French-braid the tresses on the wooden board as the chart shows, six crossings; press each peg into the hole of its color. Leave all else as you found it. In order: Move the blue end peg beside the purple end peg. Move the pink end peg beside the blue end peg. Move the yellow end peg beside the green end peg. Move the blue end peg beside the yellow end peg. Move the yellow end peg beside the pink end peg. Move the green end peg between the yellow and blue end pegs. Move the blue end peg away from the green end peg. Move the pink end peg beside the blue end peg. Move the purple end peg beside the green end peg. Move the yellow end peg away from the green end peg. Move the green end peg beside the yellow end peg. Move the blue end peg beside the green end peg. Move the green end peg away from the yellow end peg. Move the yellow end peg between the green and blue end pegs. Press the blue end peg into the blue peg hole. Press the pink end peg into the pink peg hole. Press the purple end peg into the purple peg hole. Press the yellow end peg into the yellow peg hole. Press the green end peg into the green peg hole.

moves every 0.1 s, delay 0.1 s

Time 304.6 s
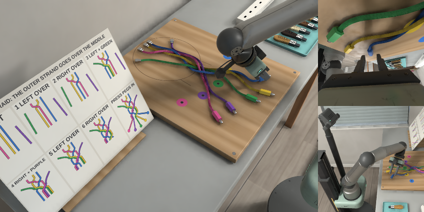C548 R587677446562574527460500592034e636605446

R500510500
hold
hold
R500500500500500500466
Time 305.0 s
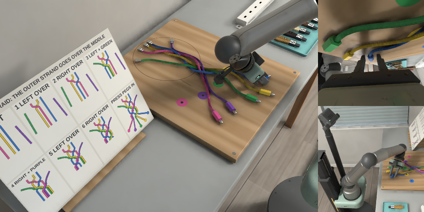C548 R587681446562573528460499592034e633607448

hold
hold
hold
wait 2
R499489502501503504500
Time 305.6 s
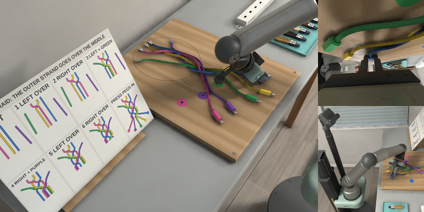C548 R587681446562573528460499592017e633607448

R498478506502506509500
R498473518503508513500
R496472530503510515500e528485486
R494472534504510516500
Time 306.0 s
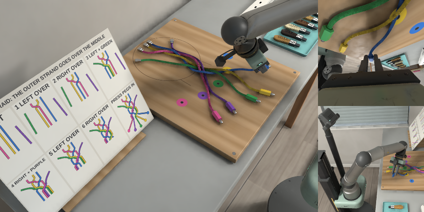C548 R586671452553581525470491595017e640602445

R491474532505510516500
R489478527505511517500
R487482522505513520500
R485483520506514522500
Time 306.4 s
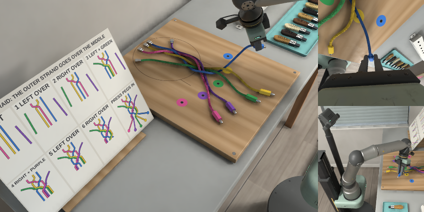C548 R582661465535591523491479597017e649598440

R484483519506514522500
R483485518506514522500
R483488516506514522500
R484493514506514522500e511490473
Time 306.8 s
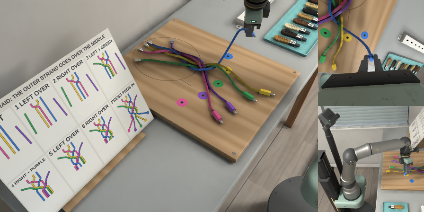C548 R574654473508596527521472594017e656595434

R486498510506513523500e509489466
R488503506506513522500e507490457
R490508503505513521500e494490439
R492512500505512519500e477494422
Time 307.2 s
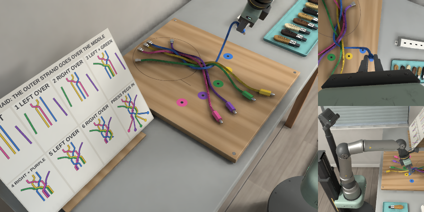C548 R569654477483592536549476584017e660590420

R494513500505511517500e474500430
R495514500505511517500
R496517498505512519500
R496520496505513521500
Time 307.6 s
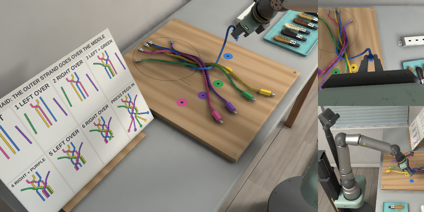C548 R566660477466581548568486572017e651590392

R496522498505512519500
R497522499504509514500
R497520500502504507500
R498517500500501502500
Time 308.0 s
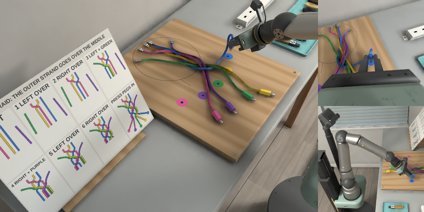C548 R564669477456568559581500559017e646592381

R499510500
R499503500
hold
hold
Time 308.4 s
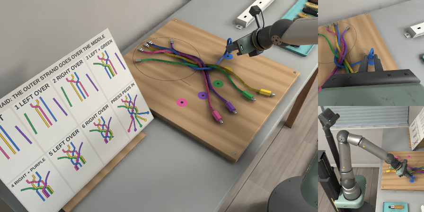C548 R564673477456568559581501559017e644593382

R500503499
R499507499
R499508500
R500506500
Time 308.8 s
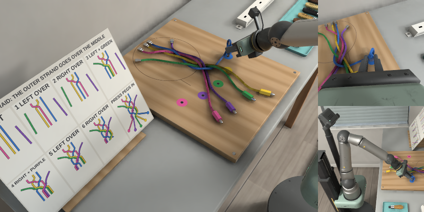C548 R563675477456568559581501559017e643593382

R500504500
R500503499500500500500
hold
hold
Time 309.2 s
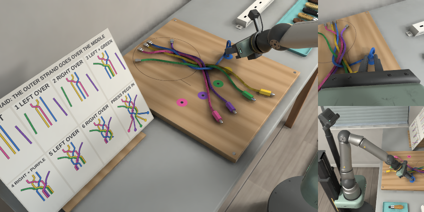C548 R563676477456567560581501559017e642593382

R500504500
R500507500
R500508500
R500509500
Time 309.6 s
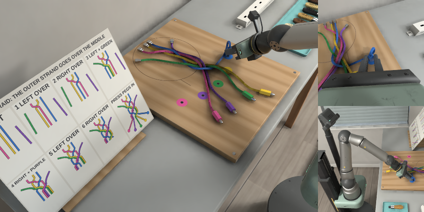C548 R563677477455567560581501559017e641593383

hold
hold
hold
R500502499
R500501499499500499513
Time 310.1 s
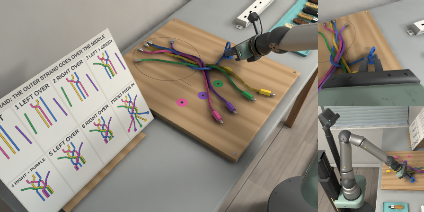C548 R563678477455567560581501559017e641593383

hold
hold
R501499501
R501498499
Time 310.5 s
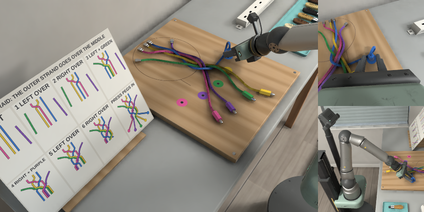C548 R563678476456567559581501559030e641593383

R505494491
R508491482499500499504
R504490474492501496500
R498492468485503492500
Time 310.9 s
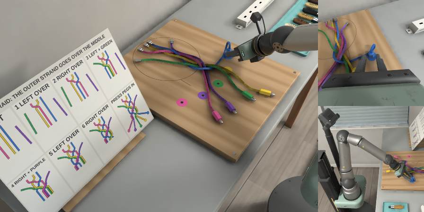C548 R565676472456568559581501559034e644593379

R492493464480503488500
R488495462478503487500
R487495462477504487500
R486494460476503486500
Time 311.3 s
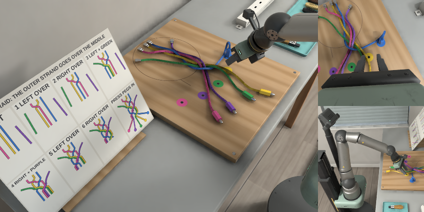C548 R562673457470587539584504555034e645593379

R486495460476503486500
R486497460476503487500
R486499459477503487500
R486500460476504486500
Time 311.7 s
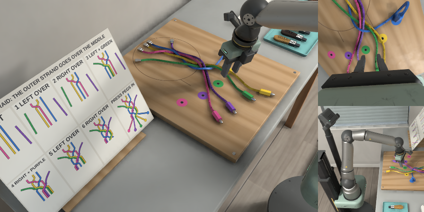C548 R556671439491599506587505549034e634595384

R485501459476504486500
R485502460476503487500
R485502460476503487500e462521506
R486501462477503488500e465522506
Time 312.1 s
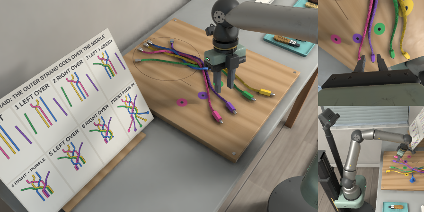C548 R550671421510595472591503542034e617602386

R488501469481503490500e475517508
R492501479486502493500e485510511
R495500489493501496500e493504508
hold
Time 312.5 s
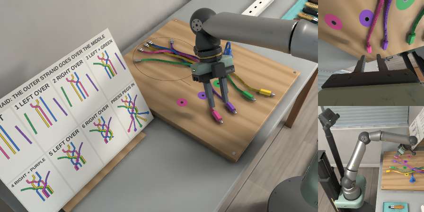C548 R545671408522582447592500539034e606609389

R500500499499501500500
hold
R500501501499500500500
R500507501496499498500e495503508
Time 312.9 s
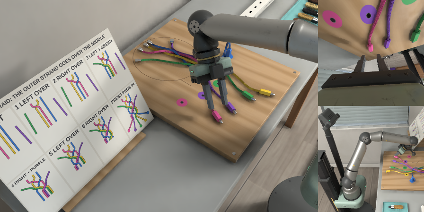C548 R544671407523580445593500538034e605610390

R500514500492499497500e492504515
R500517500493500498500e493504516
R500517500495500498500e495503513
R500514500e496503508
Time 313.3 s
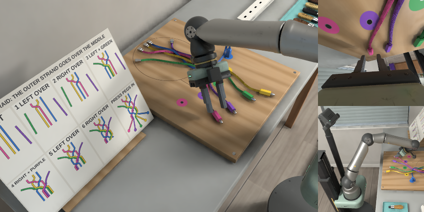C548 R544676407525574438592500538034e603611395

R499511500
R500506500
hold
hold
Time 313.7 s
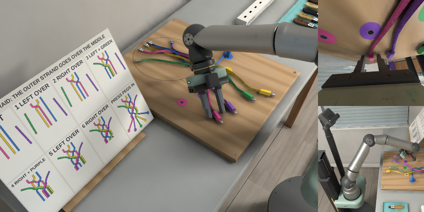C548 R544681407527573437592500539034e601612397

R500500500500500500466
hold
hold
hold
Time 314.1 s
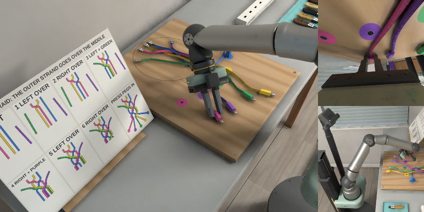C548 R544681407526573437592500539017e601612397

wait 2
R497489500504499503500
R493477499508498506500
R483469496512497509500
R472468495515497510500
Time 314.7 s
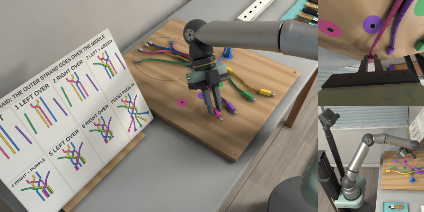C548 R543676407524577441592502540017e604610396

R469469499517496511500
R469471507518495513500
R470474516520495515500
R471476523522495516500e501501490
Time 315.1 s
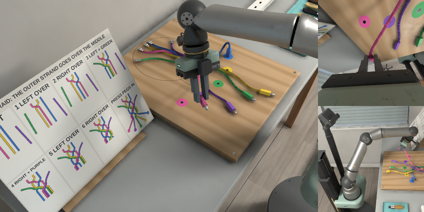C548 R530662407513593465588506547017e605609392

R473480526522495516500
R476485525523495516500
R482492522523495516500
R488500517523495516500
